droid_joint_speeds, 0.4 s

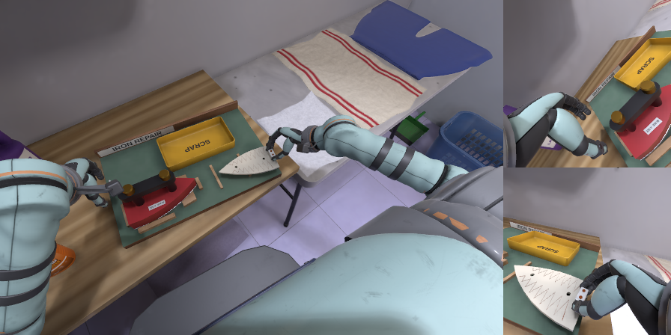R joints -9 55 -11 118 62 -46 56, 382 -287 67, 7 53 -84, 99 -14 -1, 21, tips 13 21 104, 18 54 105, 3 54 105. L joints 27 18 -27 131 63 -144 97, 404 113 182, 0 0 -100, -100 2 0, 51, tips 13 -8 105, 18 -71 106, 4 -71 105. Torso joints 307. Base. Camera 86 -36 620, 44 -27 -86, -49 -87 3

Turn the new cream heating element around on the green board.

[-0.01, 0.02, 0.01, 0.03, 0.01, -0.02, 0.02, 0.93, 0.002, 0.015, -0.007, -0.001, -0.011, -0.005, 0.000, -0.003, -0.001, 0.00, 0.00, 0.00, 0.00, 0.00, 0.00, 0.00, 0.37, 0.000, 0.000, 0.000, 0.000, 0.000, 0.000, 0.000, 0.000, 0.000, 0.000, 0.000, 0.000, 0.000]
